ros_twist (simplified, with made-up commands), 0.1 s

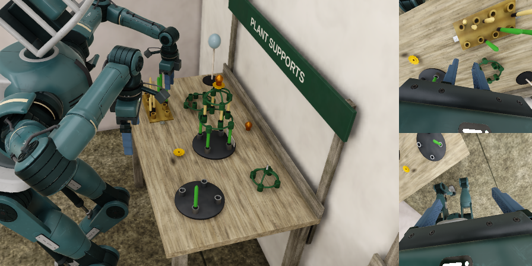R 300 -198 1061, 0 0 -100, 0 -100 0, 110. L 348 436 810, 0 0 -100, 26 97 0, 31. Base. Camera 454 -1026 1740, 1 78 -63, 100 1 4

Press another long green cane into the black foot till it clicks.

right_twist: {linear: {x: 0.000, y: 0.000, z: 0.000}, angular: {x: 0.00, y: 0.00, z: 0.00}}
right_gripper: {position: 0.110}
left_twist: {linear: {x: -0.046, y: 0.204, z: -0.028}, angular: {x: 0.00, y: 0.00, z: 0.00}}
left_gripper: {position: 0.031}
cmd_vel: {linear: {x: 0.000, y: 0.000}, angular: {z: 0.00}}
